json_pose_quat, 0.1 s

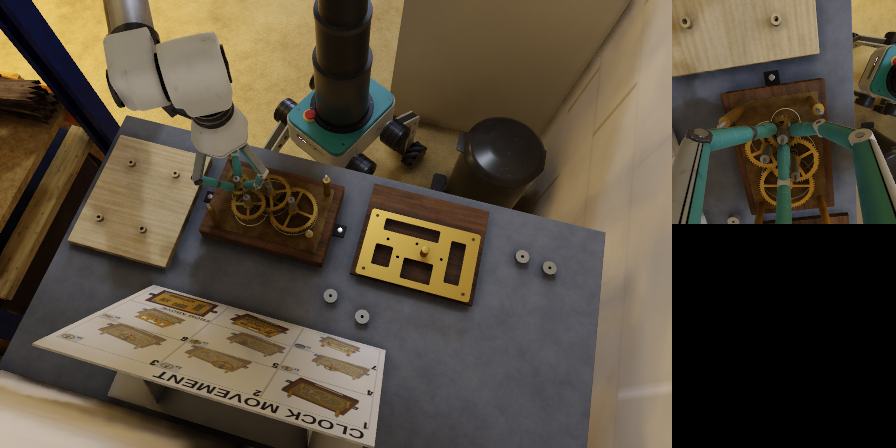R 527 219 69, 1 0 -100, -98 21 -1, 18, tips 0 -16 198, 13 7 198, -14 8 198. Base. Camera 719 621 872, -28 -25 -93, -67 75 0
{"arm": {"position": [0.527, 0.219, 0.069], "rotation": [0.005, -0.628, 0.778, -0.002], "gripper": 0.018, "thumb": [0.000, -0.016, 0.198], "index": [0.013, 0.007, 0.198], "middle": [-0.014, 0.008, 0.198]}, "base": [0.000, 0.000, 0.000]}

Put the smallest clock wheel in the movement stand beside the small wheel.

{"arm": {"position": [0.527, 0.218, 0.069], "rotation": [0.004, -0.628, 0.778, -0.003], "gripper": 0.031, "thumb": [0.000, -0.023, 0.200], "index": [0.017, 0.010, 0.200], "middle": [-0.020, 0.012, 0.200]}}
